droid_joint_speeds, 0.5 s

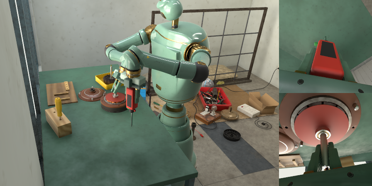R joints 73 22 -82 120 80 -119 123, 453 -33 103, 51 7 -86, -14 99 0, 14. L joints 106 52 -85 89 140 -126 106, 519 320 244, 1 0 -100, -40 92 0, 42. Torso joints 330. Base. Camera 1026 1250 842, -45 -76 -47, -87 49 4

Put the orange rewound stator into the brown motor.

[0.02, -0.01, 0.00, 0.01, 0.03, -0.02, 0.02, 1.00, 0.00, 0.00, 0.00, 0.01, 0.00, 0.00, 0.00, 0.71, 0.000, 0.000, 0.000, 0.000]
